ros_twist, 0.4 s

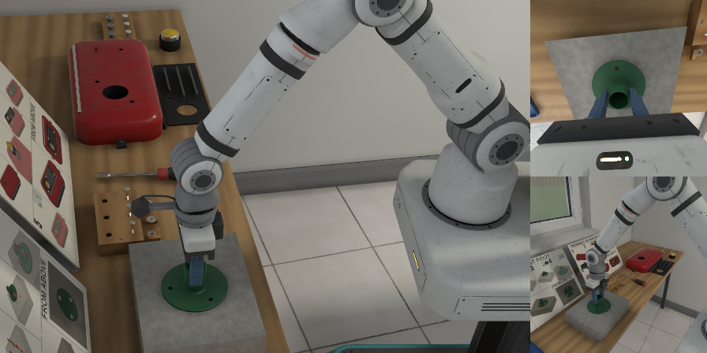R 563 136 111, 0 0 -100, 17 -99 0, 38. Base. Camera 573 1061 1065, -10 -77 -63, -100 6 7

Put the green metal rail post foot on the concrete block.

twist: {linear: {x: 0.001, y: 0.000, z: -0.006}, angular: {x: 0.00, y: 0.00, z: 0.00}}
gripper: {position: 0.054}
cmd_vel: {linear: {x: 0.000, y: 0.000}, angular: {z: 0.000}}
